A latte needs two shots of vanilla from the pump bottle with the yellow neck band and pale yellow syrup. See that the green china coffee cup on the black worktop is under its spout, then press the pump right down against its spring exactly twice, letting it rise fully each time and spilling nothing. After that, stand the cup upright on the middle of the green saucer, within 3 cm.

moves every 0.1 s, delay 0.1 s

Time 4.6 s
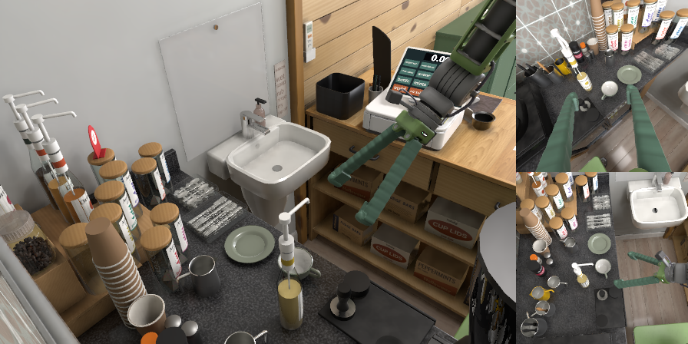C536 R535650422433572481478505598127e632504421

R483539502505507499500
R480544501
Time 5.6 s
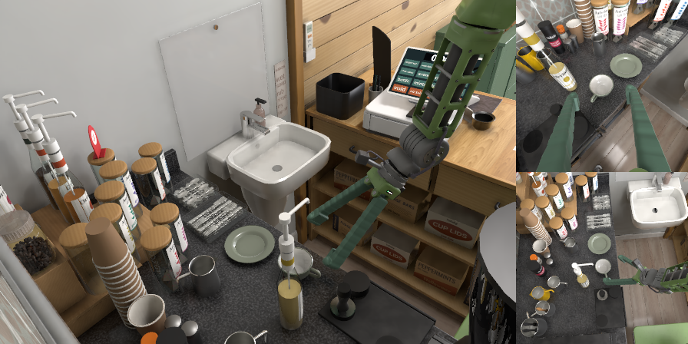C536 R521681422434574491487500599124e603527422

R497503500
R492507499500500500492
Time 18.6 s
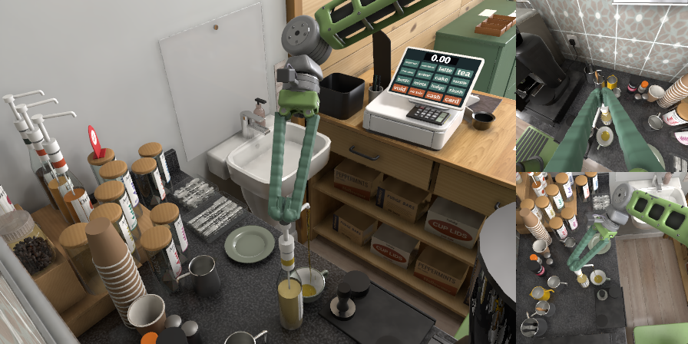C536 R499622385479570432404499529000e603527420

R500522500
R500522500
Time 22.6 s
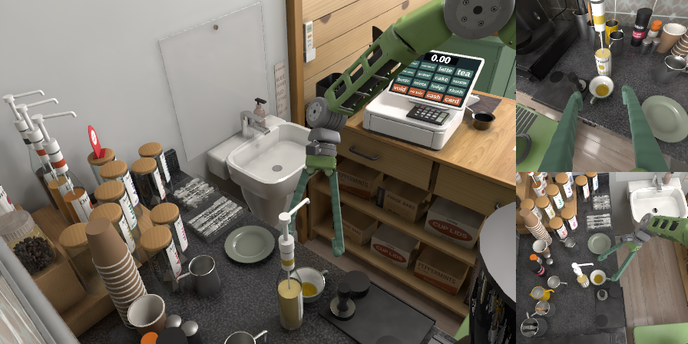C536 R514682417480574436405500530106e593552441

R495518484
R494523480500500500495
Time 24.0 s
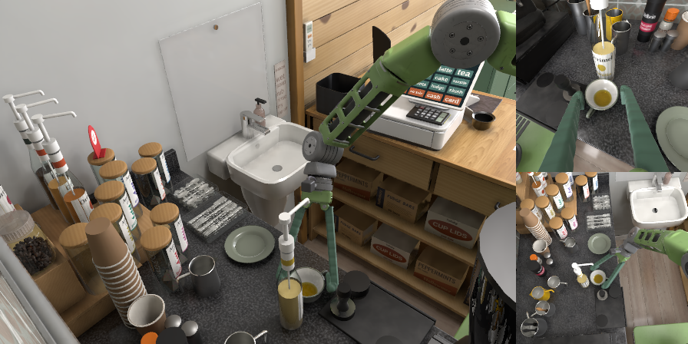C536 R510697404480574436405500530093e586563435

hold
hold
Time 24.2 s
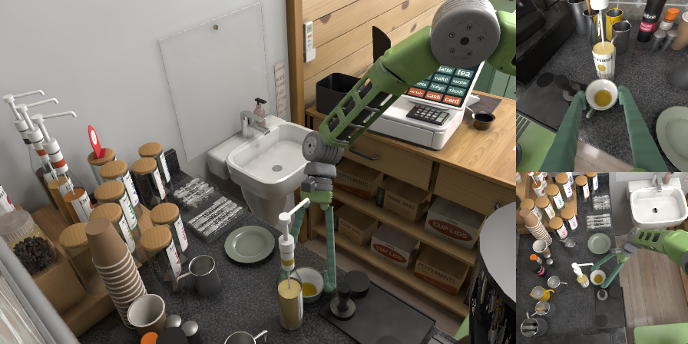C536 R510697404480574436405500530085e586563435

hold
hold
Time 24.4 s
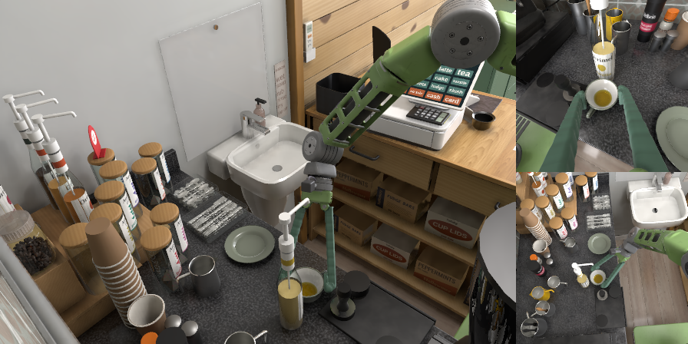C536 R510697404480574436405500530084e586563435

hold
hold
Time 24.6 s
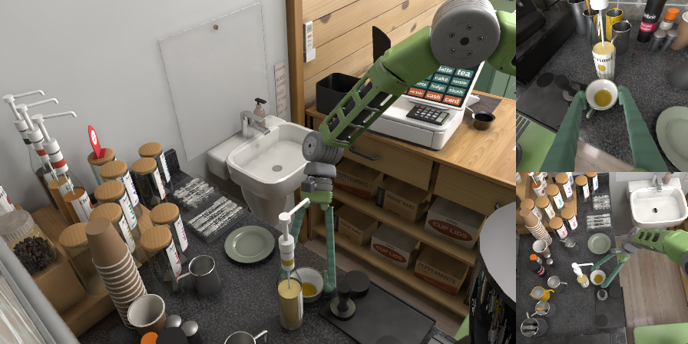C536 R510697404480574436405500530084e586563435

hold
R499494501
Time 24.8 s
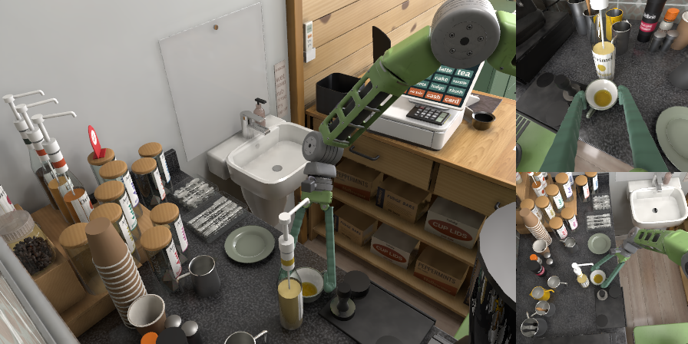C536 R510697404480574436405500530084e586563435

R499488501
R496483505500501500500
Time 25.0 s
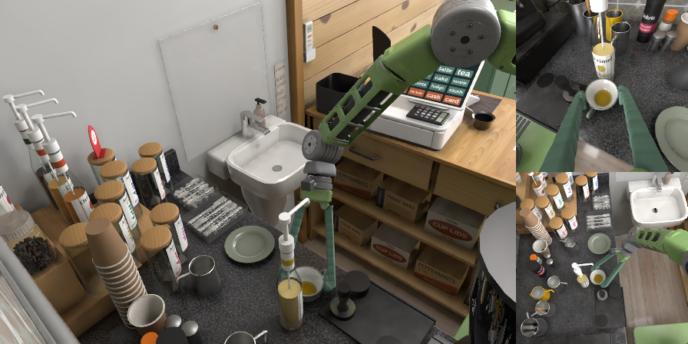C536 R510696404480574436405500530084e586562435

R491482510500503500500
R485488517500507500500
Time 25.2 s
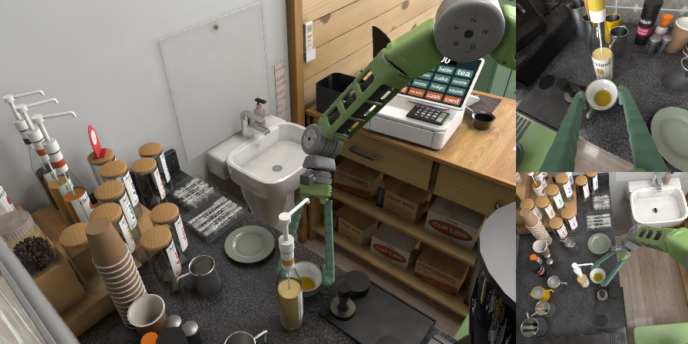C536 R509692405479574436405500531084e587560435

R481495523500511500500
R477499527500514500500
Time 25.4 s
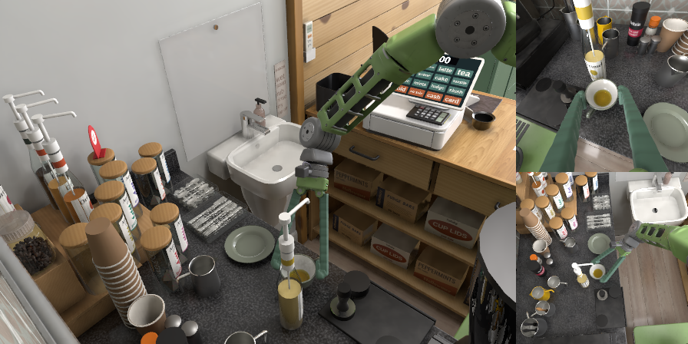C536 R504690411474574439408500539084e588559437

R474500529500514500500
R474500530500514500500
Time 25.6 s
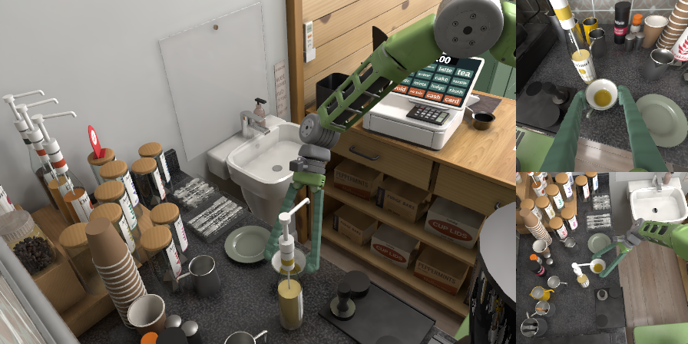C536 R500690416469574441412500547084e589560438

R474500530500514501500
R474499530501514501500
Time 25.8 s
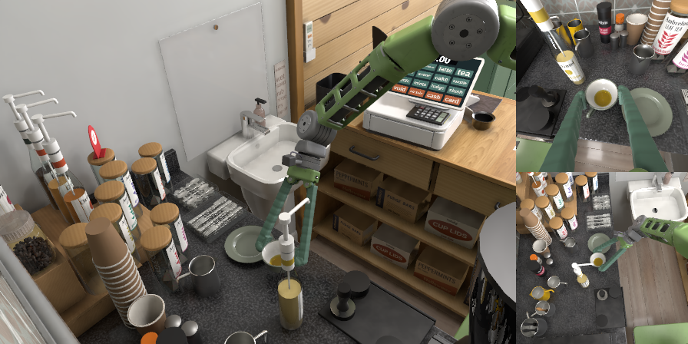C536 R494690423463574444417501556084e589562440

R474499530501515500500
R474500530500515500500
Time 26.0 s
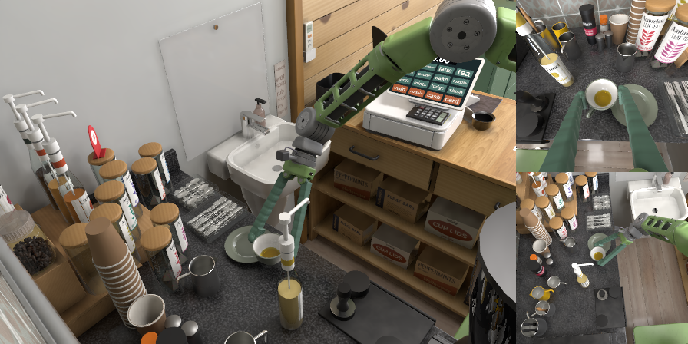C536 R488690429457574448423500564084e589563442

R475500530500514501500
R476499529501513501500
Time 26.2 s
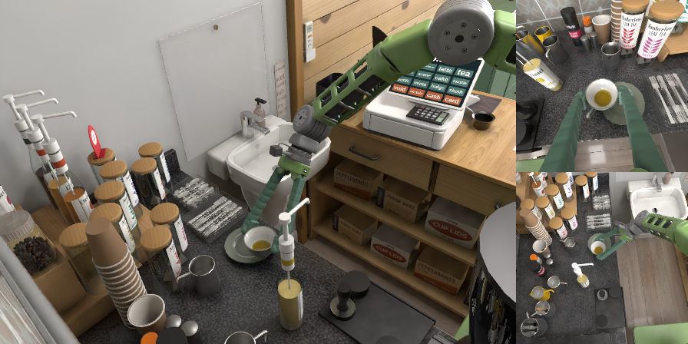C536 R482690438451574454432501574084e589566444

R478499525501512501500
R485502516500508500500
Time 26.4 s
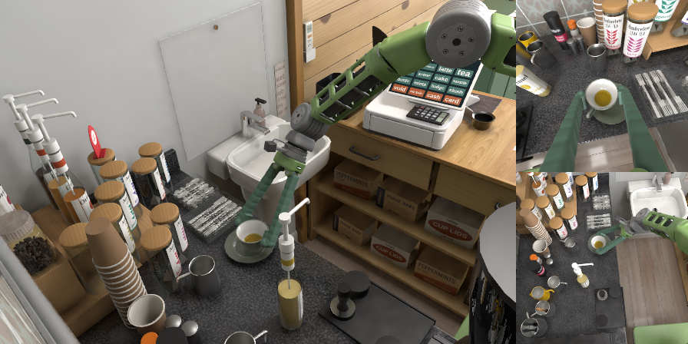C536 R478690442448574458438500578084e589567444

R493505508500504500500
hold
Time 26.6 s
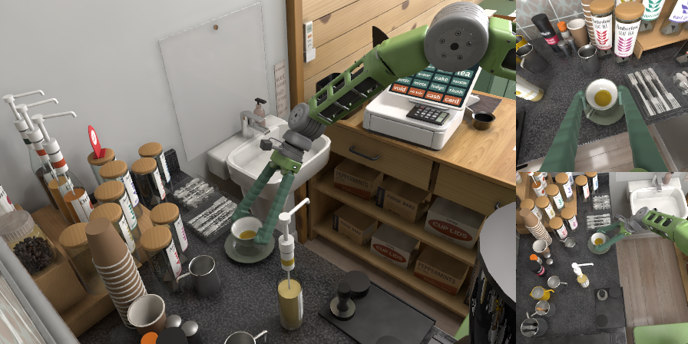C536 R475691446446574461442501581084e588570445

R500501500
hold
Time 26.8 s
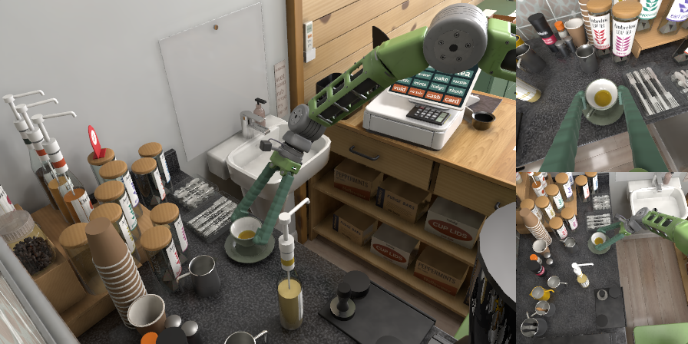C536 R475691446445574461442500582084e588570445

hold
hold
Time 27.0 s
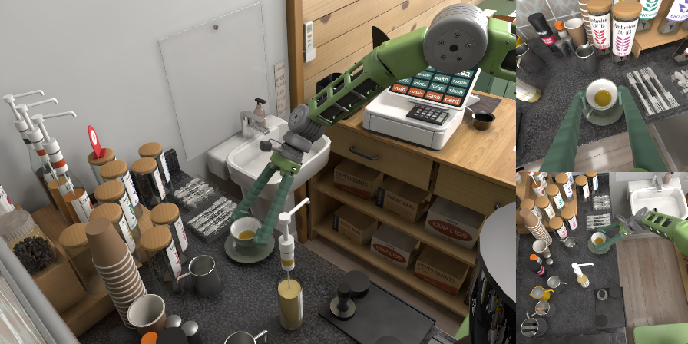C536 R475691446445574461442500582084e588570445

R501499500
hold
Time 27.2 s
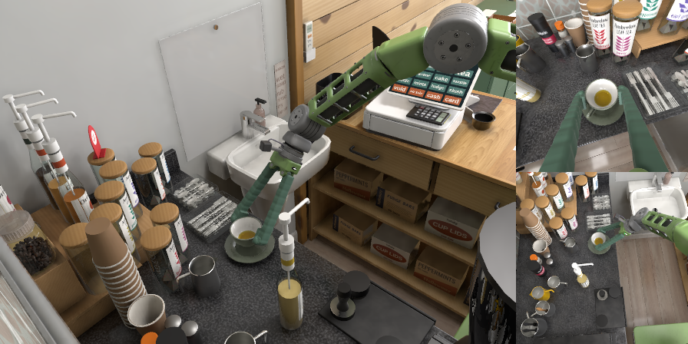C536 R475691446446574461442500582084e588570445

hold
hold
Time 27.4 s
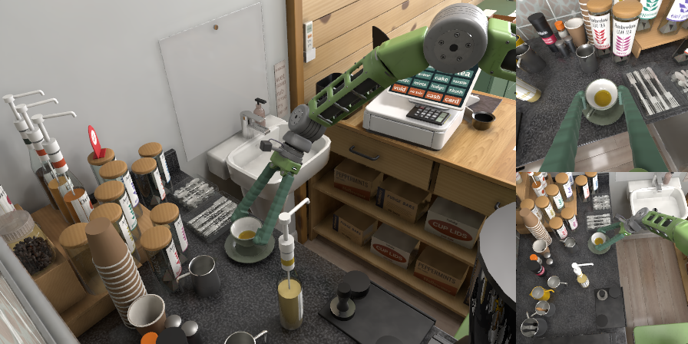C536 R475691446446574461442500582084e588570445

hold
hold
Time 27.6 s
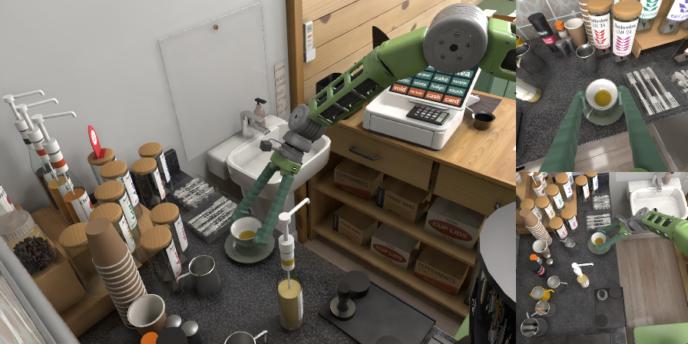C536 R475691446446574461442500582084e588570445

R500503500
R500506500
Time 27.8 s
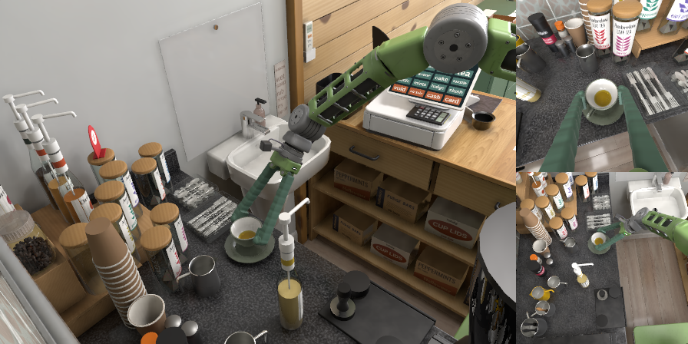C536 R475692446446574461442500582084e588570445

R500508499
R499507499
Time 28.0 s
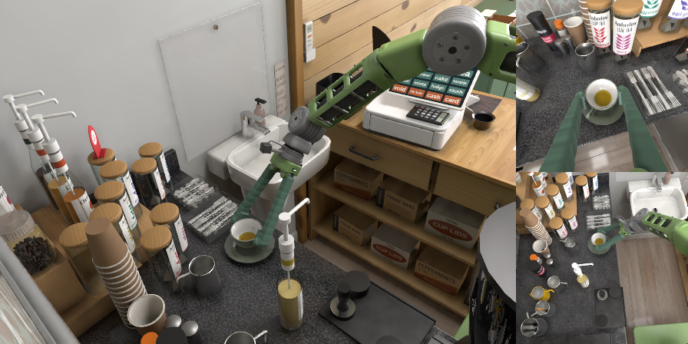C536 R475693446446574461442500582084e588571445

R499504500
hold
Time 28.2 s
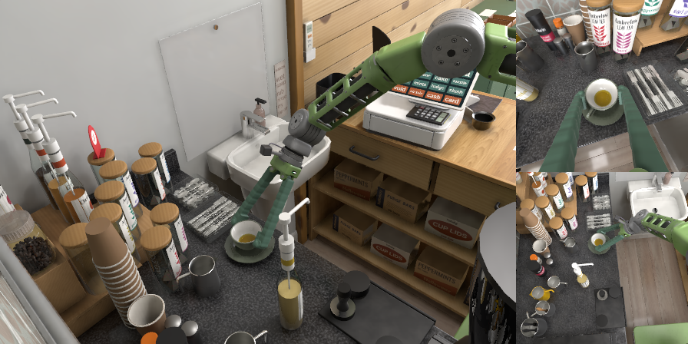C536 R475694446445574461442500582084e588572445

hold
hold
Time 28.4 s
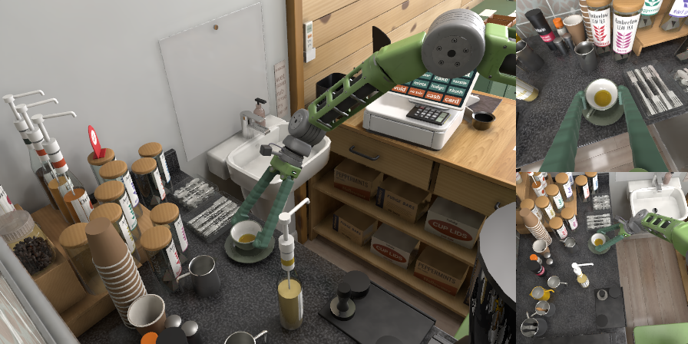C536 R475694446445574461442500582084e588572445

R500501500500500500526
hold
